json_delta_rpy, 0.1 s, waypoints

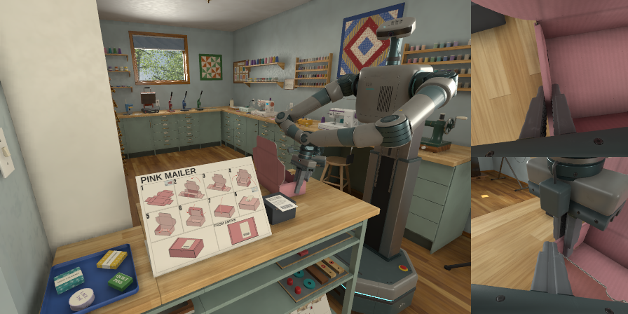R 552 -14 77, 75 54 -38, 58 -81 0, 0. L 620 -9 30, 22 -1 -97, -7 -100 -1, 9. Base. Camera 1344 823 544, -41 -86 -30, -90 44 -1

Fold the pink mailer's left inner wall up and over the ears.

{"right": {"position": {"x": 5.5, "y": 0.6, "z": -0.3}, "rotation": {"roll": -0.1, "pitch": -0.7, "yaw": -0.3}}, "left": {"position": {"x": -3.2, "y": -2.4, "z": -11.9}, "rotation": {"roll": -0.5, "pitch": 0.7, "yaw": -0.3}, "grip": 0.06}, "base": {"forward": 0.0, "left": -0.1, "turn_left": 0.0}}
